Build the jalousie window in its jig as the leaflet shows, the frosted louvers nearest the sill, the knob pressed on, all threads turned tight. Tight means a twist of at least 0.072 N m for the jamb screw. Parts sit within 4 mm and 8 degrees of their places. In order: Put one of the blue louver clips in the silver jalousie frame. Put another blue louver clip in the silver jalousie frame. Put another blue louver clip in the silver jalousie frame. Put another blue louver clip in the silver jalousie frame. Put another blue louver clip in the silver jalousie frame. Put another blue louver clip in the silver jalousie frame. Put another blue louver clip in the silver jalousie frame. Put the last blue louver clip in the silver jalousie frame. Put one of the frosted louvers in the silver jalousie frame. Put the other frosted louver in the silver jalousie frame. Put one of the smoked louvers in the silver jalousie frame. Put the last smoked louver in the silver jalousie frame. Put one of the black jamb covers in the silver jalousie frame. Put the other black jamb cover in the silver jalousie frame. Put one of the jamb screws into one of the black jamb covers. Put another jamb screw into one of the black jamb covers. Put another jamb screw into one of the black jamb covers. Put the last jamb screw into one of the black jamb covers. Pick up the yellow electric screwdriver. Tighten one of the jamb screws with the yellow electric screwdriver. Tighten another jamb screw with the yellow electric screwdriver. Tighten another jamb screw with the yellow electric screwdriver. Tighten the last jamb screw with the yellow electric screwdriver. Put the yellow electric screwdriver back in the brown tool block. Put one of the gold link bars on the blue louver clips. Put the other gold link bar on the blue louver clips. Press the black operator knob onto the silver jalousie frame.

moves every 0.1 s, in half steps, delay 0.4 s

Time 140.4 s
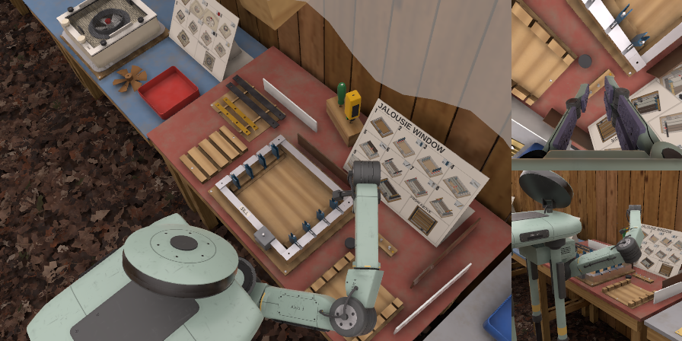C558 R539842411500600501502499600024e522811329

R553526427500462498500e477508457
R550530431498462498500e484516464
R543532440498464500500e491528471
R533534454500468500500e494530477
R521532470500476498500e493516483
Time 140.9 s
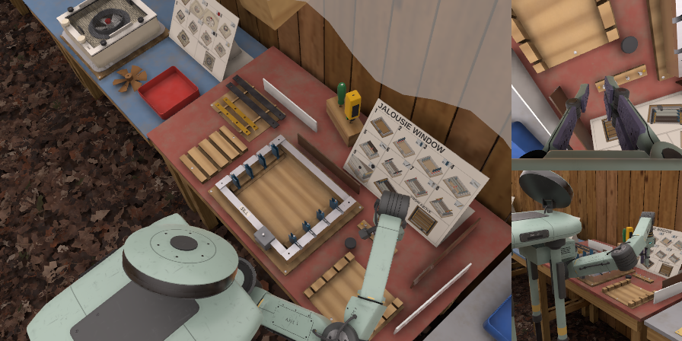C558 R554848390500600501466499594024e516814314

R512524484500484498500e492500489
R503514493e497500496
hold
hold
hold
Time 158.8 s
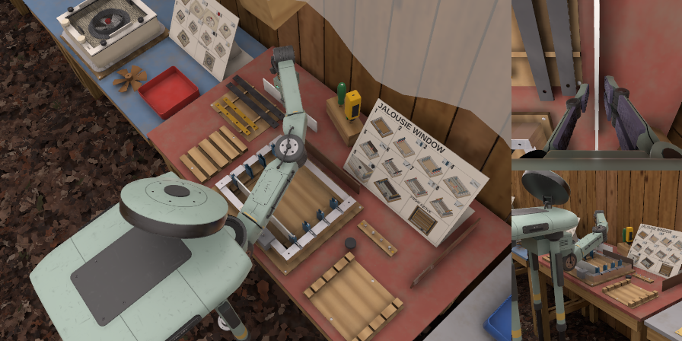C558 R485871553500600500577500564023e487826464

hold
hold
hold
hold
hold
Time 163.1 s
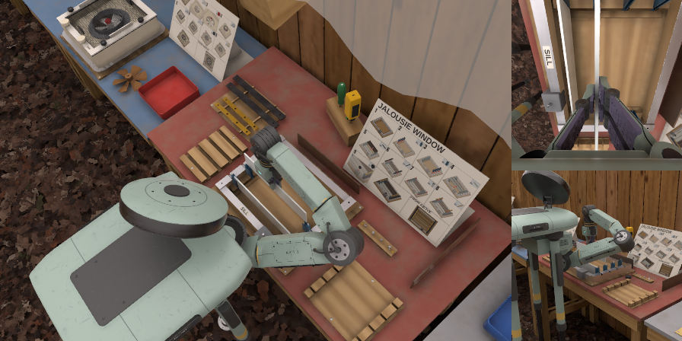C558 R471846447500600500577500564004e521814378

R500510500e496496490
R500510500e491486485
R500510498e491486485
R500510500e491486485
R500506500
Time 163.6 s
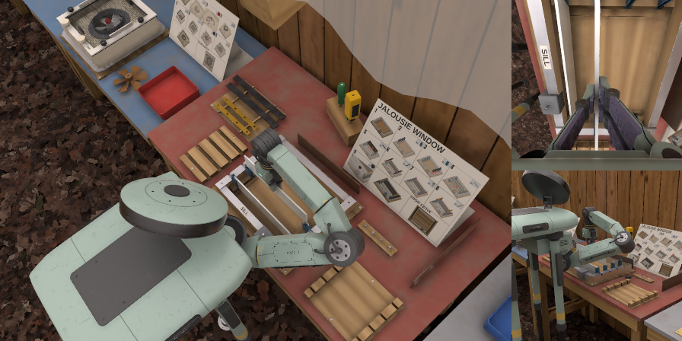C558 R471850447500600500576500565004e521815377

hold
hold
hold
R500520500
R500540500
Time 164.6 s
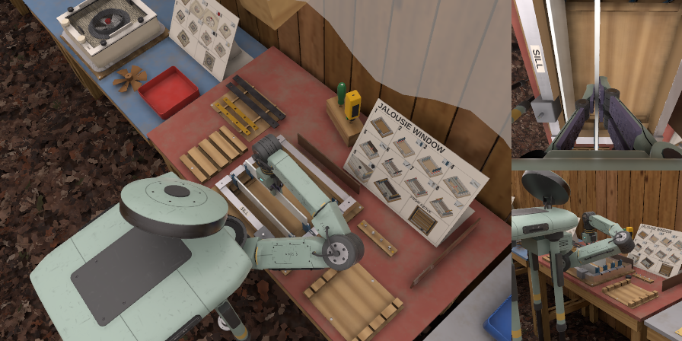C558 R471859447500600500576500565004e520816374

R500504500
hold
hold
R500500500500500500518
hold
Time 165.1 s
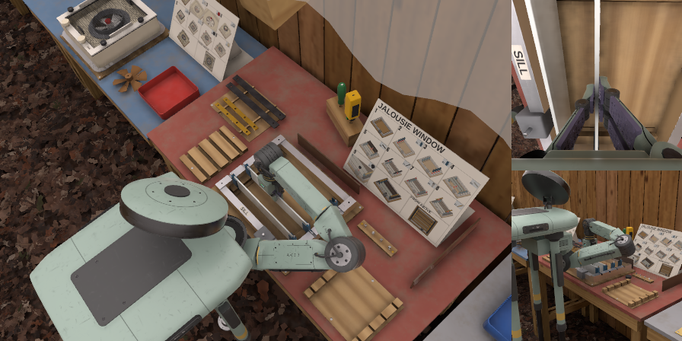C558 R471866447500600500576500565004e521819373

hold
hold
hold
hold
hold
hold
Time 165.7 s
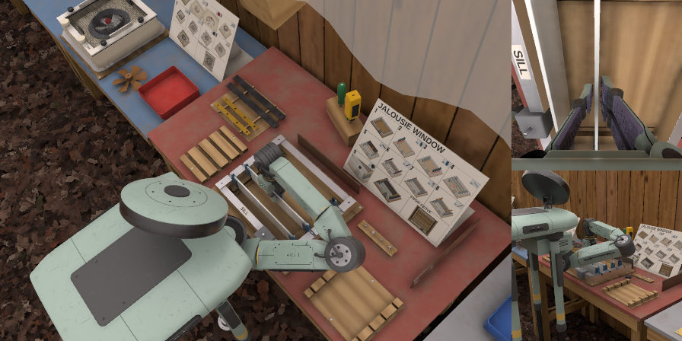C558 R471866447500600500576500565020e521819373

R500476500500506500500
R504448497500512500500
R519428493500522500500
R536422486500530500500
R557434476500536500500
R576456467500536500500
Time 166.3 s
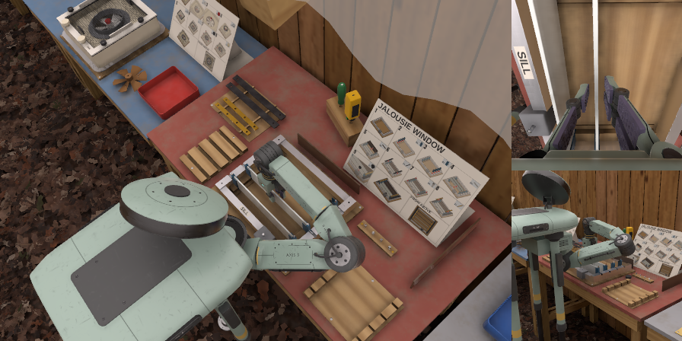C558 R471861447500600500579499561024e520816373

R591478461498534500500
R595496460498532500500e472504428
R599506460500532500500e462494427
R601506459500530498500e468500440
R602508457500530498500e476512451
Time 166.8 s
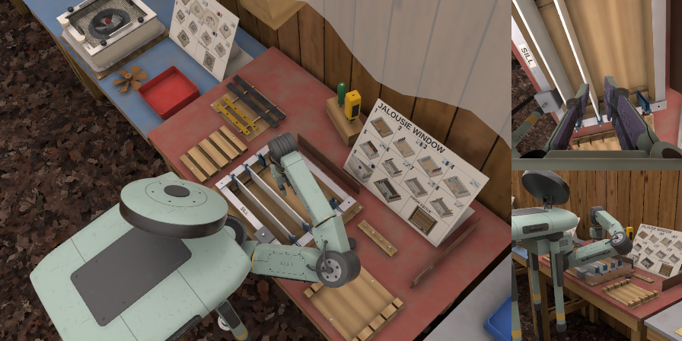C558 R485847441500600501593499537024e516813362

R601510459500528498500e473498460
R602510457500530498500e468484465
R600508457500530498500e476486478
R602508457500530498500
R603508459500528498500
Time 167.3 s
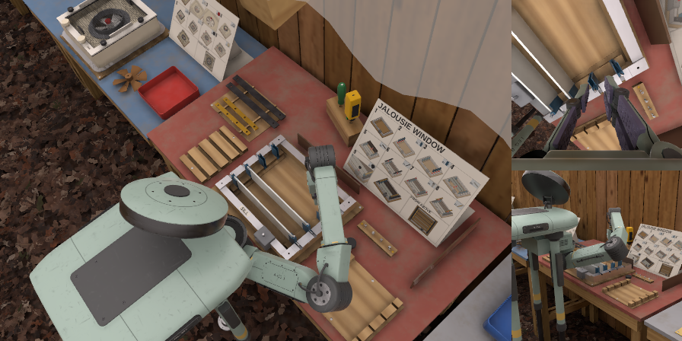C558 R515848429499600501600501507024e507814343

R601508459500528498500
R599510461498530498500
R601510459498530498500
R601510459500530498500
R601508459500530498500
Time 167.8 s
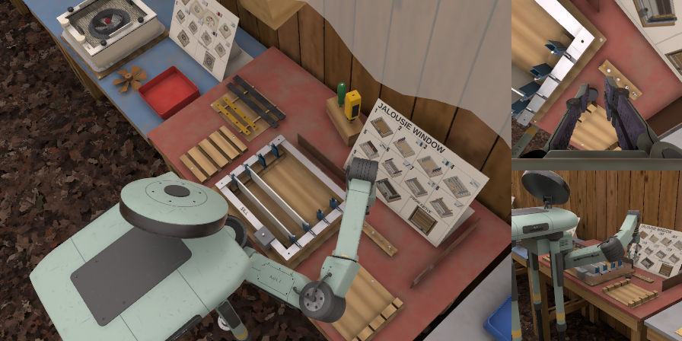C558 R541850418499600501598501480024e504814339

R601508461500528498500
R603510461500528498500
R601510459497530496500
R603512459497530496500
R599512461500530498500
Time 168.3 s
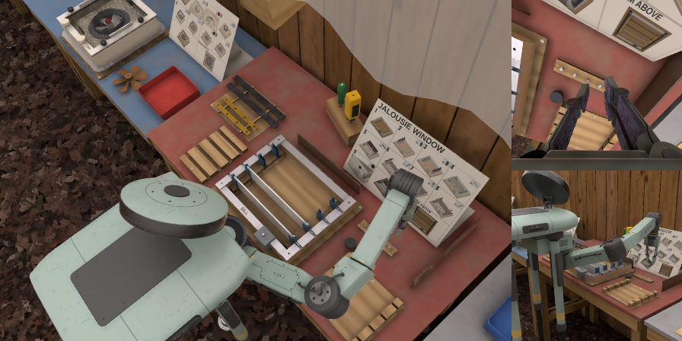C558 R566852408499600500590501456024e507815343

R590516465500528498500
R578522471497526496500
R558524480497522496500
R533524491497514496500
R513514496500506498500
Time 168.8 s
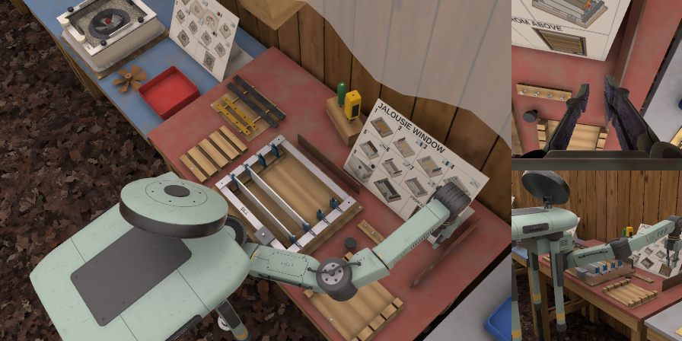C558 R592855397498600501574502433024e515817355

R504506499500502498500
hold
hold
R502514502
R502530502
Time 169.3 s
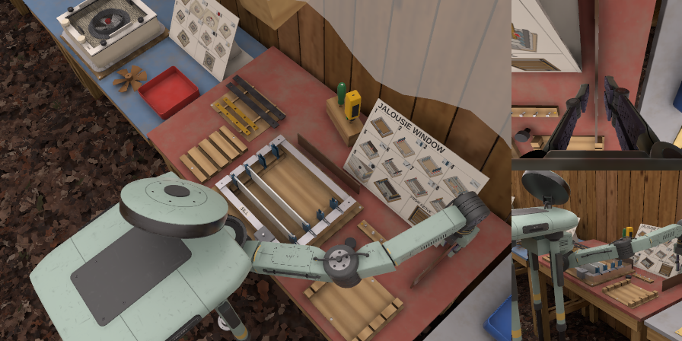C558 R603860393499600500564501423024e520820365

R500540502
R498540500
R500532500
R500524500
R500512502
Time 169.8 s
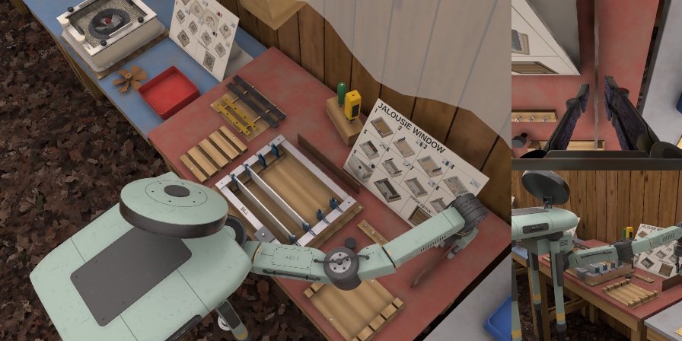C558 R603865393500600500564500423024e520823363

hold
hold
R500500500500500500476
hold
hold
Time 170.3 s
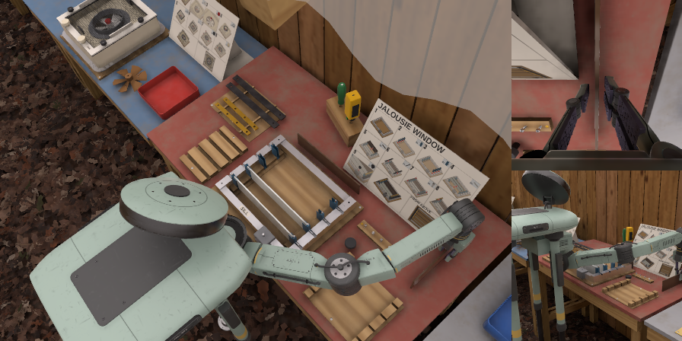C558 R603870393500600500564500423024e520825361

hold
hold
hold
hold
hold
hold
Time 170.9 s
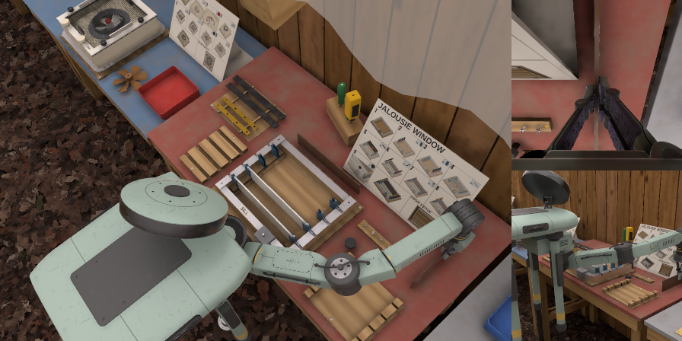C558 R603870393500600500564500423005e520825361

hold
R495476495
R486450488
R465434469
R443430449
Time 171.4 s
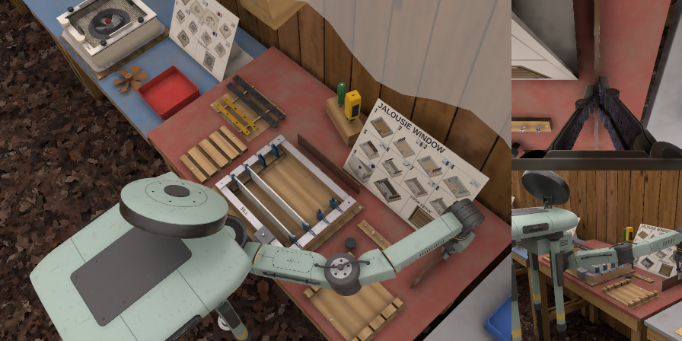C558 R603870393500600500564500423004e520825361

R429434439500498502500
R420440446500496502500
R412448472500488502500
R402452498500478502500
R404466530500470502500
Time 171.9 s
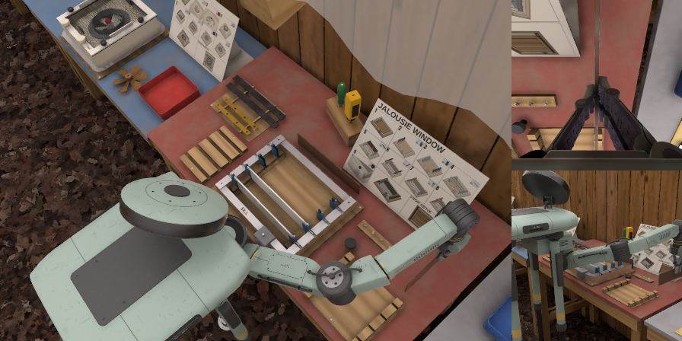C558 R594856385501600500564499423004e514819353

R408478556500464502500
R413486573501462504500
R418490580501462504500
R419494584500460502500
R420496582500460502500
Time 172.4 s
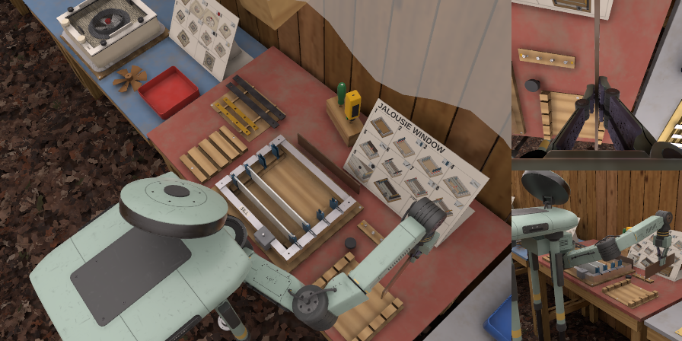C558 R570844384502600500577499436004e499812335

R418494582500460502500
R419494584500460502500
R418494580500460502500
R418496578502460502500
R415496577502462502500
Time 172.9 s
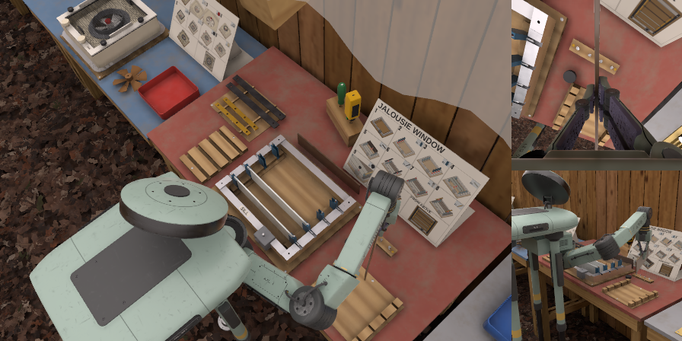C558 R548842405501600500595499467004e498810335

R411496575500460502500
R408496572500460502500
R408498570500462502500
R408498570500462502500
R408498568500462502500
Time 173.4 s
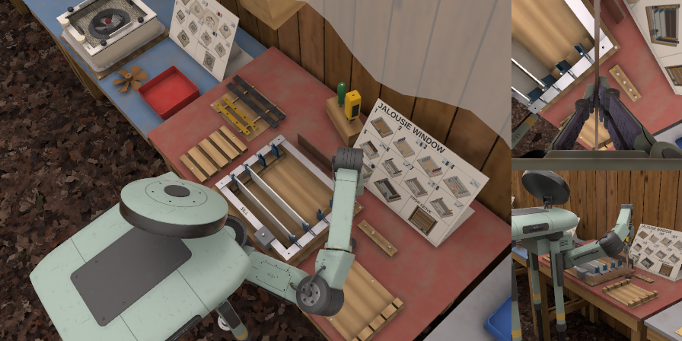C558 R523841428501600500600499507004e504807344

R406500568502462502500
R411502565502462502500
R420508558500464502500
R433514549500466502500e526506571
R453518534500474502500e527524556
